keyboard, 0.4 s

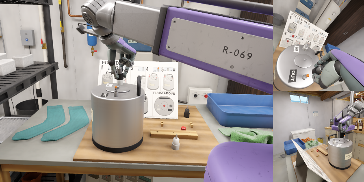R -53 182 709, 1 100 0, 58 0 81, 17, tips 15 32 122, 23 64 123, 6 64 122, -8 29 64, -17 31 57. Base. Camera 490, 1 32 95, 100 -3 0

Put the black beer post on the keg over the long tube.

> a7 f11 q2 x15
